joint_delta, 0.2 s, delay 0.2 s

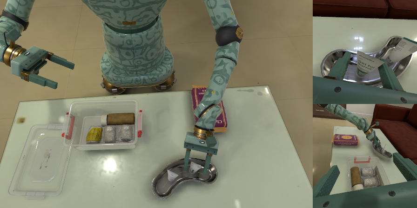R joints 22 42 8 125 -102 81 -98, 514 -198 310, 29 89 -35, 91 -15 38, 110. L joints 65 28 -54 65 36 -30 -150, 783 213 75, 75 -23 -62, -31 -95 -1, 57. Torso joints 39. Camera 924 75 798, -50 2 -87, 7 100 -1

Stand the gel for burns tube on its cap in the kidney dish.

L443575538663484416573508
